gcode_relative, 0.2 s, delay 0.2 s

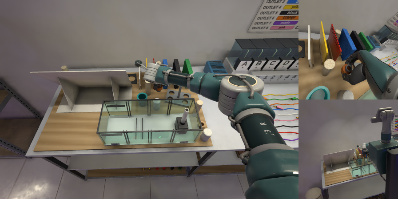R 697 -56 107, 10 11 -99, 76 -65 1, 29, tips 15 25 124, 24 68 125, 6 69 125, -10 42 57, -22 41 51. Base. Head 0 52. Camera 131 -2 709, 62 0 -79, 0 -100 0

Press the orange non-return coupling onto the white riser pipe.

G91 G1 X-30.7 Y-17.4 Z28.6 A0.0 B0.0 C0.0 S13.6
